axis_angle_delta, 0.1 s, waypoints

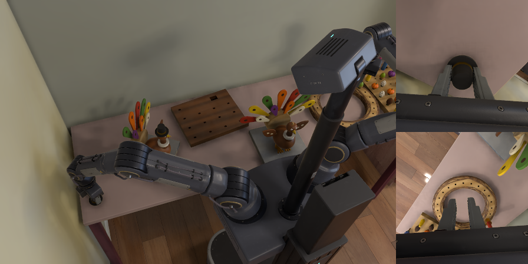R 241 -418 327, 0 0 -100, 80 59 0, 18. L 367 633 19, 0 0 -100, -94 -35 0, 33. Base. Camera -413 538 1318, 55 -25 -79, -42 -91 0

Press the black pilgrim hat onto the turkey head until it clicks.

right position: 0.0 0.0 0.0; rotation: 0.80 -0.61 -0.01 0.3
left position: -0.2 -1.2 6.1; rotation: 0.05 -1.00 0.02 0.1; gripper: 0.0
base: 0.0 0.0 0.0
